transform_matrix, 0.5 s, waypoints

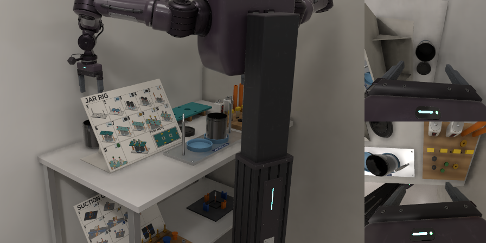R 365 -277 230, 0 0 -100, 49 -87 0, 106. L 521 413 219, 0 0 -100, 93 37 0, 110. Base. Camera -1086 818 653, 84 -43 -33, -46 -89 0
right matrix: 0.869 0.495 -0.003 0.365 0.495 -0.869 -0.001 -0.277 -0.003 0.000 -1.000 0.230; gripper: 0.106
left matrix: -0.374 0.927 -0.003 0.521 0.927 0.374 -0.003 0.413 -0.002 -0.004 -1.000 0.219; gripper: 0.110
base: 0.000 0.000 0.000

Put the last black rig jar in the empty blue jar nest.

right matrix: 0.869 0.495 -0.004 0.365 0.495 -0.869 -0.001 -0.277 -0.004 -0.001 -1.000 0.229
left matrix: -0.376 0.926 0.000 0.522 0.926 0.376 -0.002 0.413 -0.002 -0.001 -1.000 0.063
